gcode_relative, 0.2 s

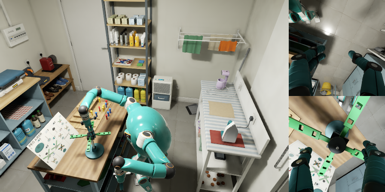R 464 -43 1083, -2 0 -100, -34 94 0, 126, tips 0 -75 146, 12 74 147, -12 74 147. L 295 465 1042, 1 1 -100, 16 99 1, 59, tips 0 39 145, 12 -37 146, -12 -37 146. Base. Camera 322 1119 2201, -23 -78 -58, -96 29 -2

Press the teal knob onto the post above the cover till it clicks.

T1 G91 G1 X0.7 Y-2.8 Z21.1 A0.0 B0.0 C0.0 S113.3
T1 M100 (thumb) 0.0 12.3 0.2
T1 M100 (index) 0.0 -9.9 -0.1
T1 M100 (middle) 0.0 -10.6 0.0
T2 G91 G1 X0.0 Y0.0 Z0.0 A0.0 B0.0 C0.0 S59.7
